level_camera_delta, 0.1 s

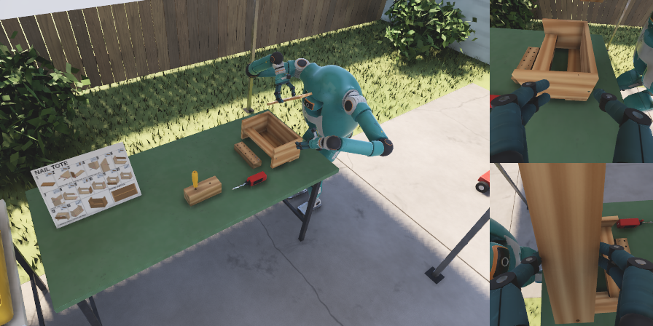R 298 1025 1663, 31 81 -50, -84 -1 -54, 79, tips 0 -51 146, 12 45 146, -12 45 147. L 387 1157 1426, -46 57 68, 83 0 56, 66, tips 0 43 146, 12 -41 146, -12 -40 147. Base. Camera 1359, 3 68 73, 100 -5 0

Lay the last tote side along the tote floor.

R502515500514499508485t500526497i500478497m500478497 L500500500500500500499t500501500i500500500m500500500 B500500500
